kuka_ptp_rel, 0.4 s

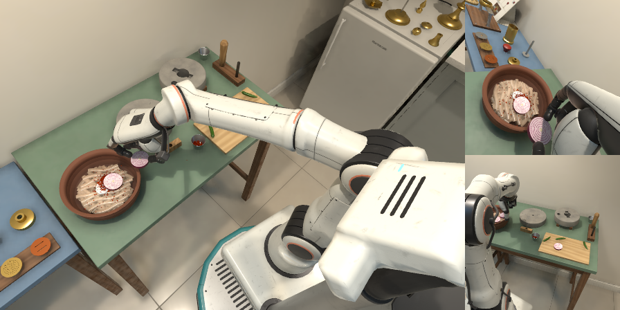R joints -27 -6 117 7 43 -42, 491 283 111, -1 -3 -100, 69 72 -3, 27, tips 23 33 156, 24 99 156, 9 64 89, -14 60 80, -31 60 72. Torso joints 375. Base. Camera 8 381 886, 39 -37 -84, -55 -83 11

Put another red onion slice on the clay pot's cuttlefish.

PTP_REL {A1 -9.35, A2 8.37, A3 -5.52, A4 -0.72, A5 -4.60, A6 5.80}
GRIP(12.1)
